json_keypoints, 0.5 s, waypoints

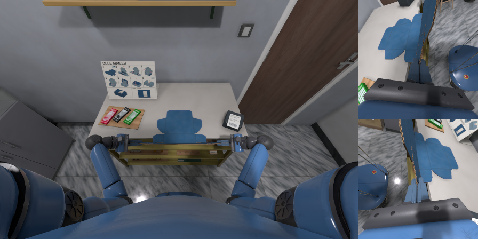R 426 -239 925, 28 74 -61, 91 0 41, 6. L 426 236 924, 27 -75 -61, -91 0 -41, 6. Base. Head 0 55. Camera 101 0 1628, 57 0 -82, 0 -100 0
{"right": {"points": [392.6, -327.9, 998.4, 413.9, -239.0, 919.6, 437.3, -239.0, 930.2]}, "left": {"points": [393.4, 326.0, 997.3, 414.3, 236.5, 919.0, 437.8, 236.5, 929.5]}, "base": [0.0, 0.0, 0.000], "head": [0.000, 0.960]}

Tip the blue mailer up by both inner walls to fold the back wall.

{"right": {"points": [379.1, -328.1, 968.9, 428.6, -239.1, 904.6, 442.9, -239.0, 918.9]}, "left": {"points": [379.6, 325.8, 968.8, 428.9, 236.5, 904.9, 443.0, 236.5, 919.1]}, "base": [-0.2, 0.0, 0.000], "head": [0.001, 0.960]}
